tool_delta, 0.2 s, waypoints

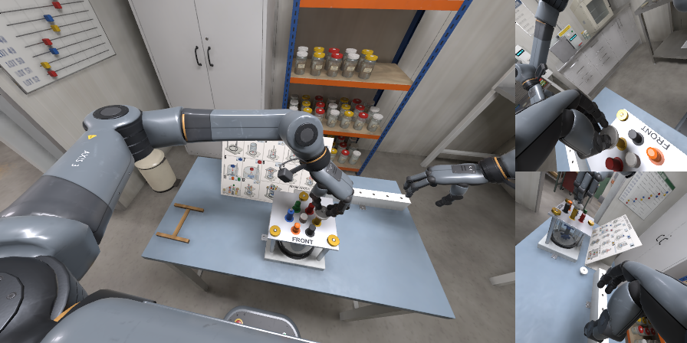R 503 456 307, -1 100 -1, -87 0 50, 62, tips 17 7 123, 27 86 125, 6 86 124, -13 40 67. L 172 407 241, 0 100 0, -91 0 42, 11, tips 17 -32 123, 25 -60 124, 6 -60 124, -13 -40 66. Base. Head 10 48. Camera 672, 0 74 67, 100 0 0

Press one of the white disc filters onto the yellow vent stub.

R500500500500500500499t500501500i500500500m500500501r500500500 L500500500500500500501t500500501i500500500m500499500r500500501 B500500500
